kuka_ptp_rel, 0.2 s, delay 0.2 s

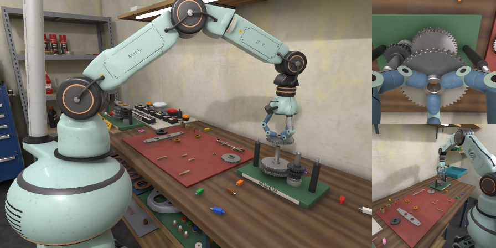R joints 46 43 69 6 63 -94, 418 -445 967, 0 0 -100, 70 71 0, 21, tips 0 -18 132, 15 10 131, -17 9 132. Torso joints 276. Base. Camera -362 -630 1246, 76 58 -30, 61 -79 1

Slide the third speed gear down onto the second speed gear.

PTP_REL {A1 -0.16, A2 0.45, A3 0.74, A4 -0.14, A5 -1.57, A6 0.11}
GRIP(5.7)
